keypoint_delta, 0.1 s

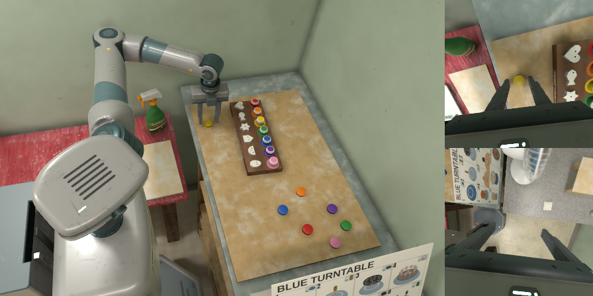R 218 548 -143, 0 100 0, 24 0 -97, 128. L 10 989 854, 0 100 0, 98 0 17, 52. Base. Camera 1888, 5 81 59, 100 -6 0

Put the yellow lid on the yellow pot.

L500512500 B500500500
